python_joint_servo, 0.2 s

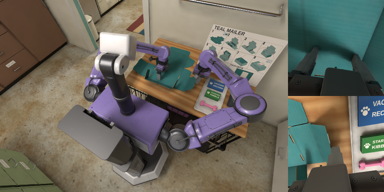R joints 128 43 55 99 -35 -96 73, 511 -215 70, 0 -1 -100, 2 -100 1, 0. L joints 119 18 59 91 -37 -84 -6, 503 43 15, 0 0 -100, -100 2 0, 85. Torso joints 438. Base. Camera -126 -226 798, 43 32 -85, 50 -86 -7
right.servo_j([2.241, 0.758, 0.957, 1.725, -0.611, -1.684, 1.271])
right.gripper.move(0.000)
left.servo_j([2.074, 0.309, 1.037, 1.586, -0.642, -1.474, -0.101])
left.gripper.move(0.085)
torso.move(0.438)
base.move(0.000, 0.000, 0.000)

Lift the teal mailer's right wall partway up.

right.servo_j([2.244, 0.686, 0.971, 1.701, -0.572, -1.671, 1.299])
left.servo_j([2.057, 0.302, 1.023, 1.583, -0.664, -1.450, -0.091])
left.gripper.move(0.086)
torso.move(0.437)
